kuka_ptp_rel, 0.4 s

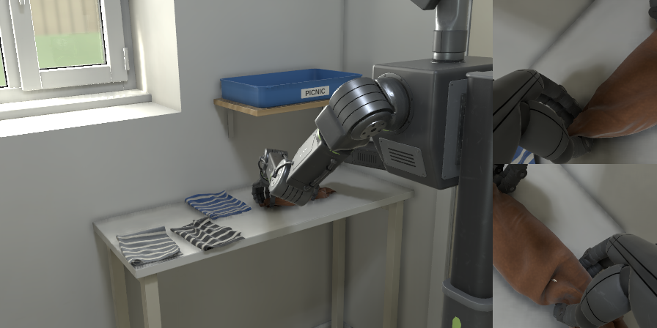R joints 39 9 -34 62 21 -54 17, 646 -86 812, 0 7 -100, 98 20 2, 26, tips 13 20 105, 18 59 105, 3 59 105, -11 58 103, -23 59 92. L joints 43 4 -37 54 16 -52 24, 660 58 812, 1 -7 -100, -99 13 -2, 18, tips 13 -26 103, 17 -55 104, 4 -59 105, -11 -55 102, -23 -57 92. Torso joints 765. Base. Camera -695 891 1420, 84 -47 -29, -49 -87 -3

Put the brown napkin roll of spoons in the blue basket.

R: PTP_REL {A1 -0.10, A2 0.12, A3 0.02, A4 0.48, A5 -0.05, A6 -0.29, A7 0.12}
R: GRIP(4.6)
R: SET_thumb({thumb_x 0.3, thumb_y 6.3, thumb_z -1.3})
R: SET_index({index_x 0.3, index_y -3.7, index_z -0.2})
R: SET_middle({middle_x -0.2, middle_y -2.4, middle_z -0.6})
R: SET_little({little_x -0.1, little_y -1.5, little_z 0.1})
L: PTP_REL {A1 -0.06, A2 0.03, A3 0.00, A4 0.29, A5 -0.08, A6 -0.17, A7 0.10}
L: GRIP(5.8)
L: SET_thumb({thumb_x -0.9, thumb_y 1.9, thumb_z 2.1})
L: SET_index({index_x 0.0, index_y 1.1, index_z 0.4})
L: SET_middle({middle_x 0.0, middle_y 1.3, middle_z 0.2})
L: SET_ring({ring_x 0.0, ring_y 2.8, ring_z 0.0})
L: SET_little({little_x -0.1, little_y 2.8, little_z 0.0})
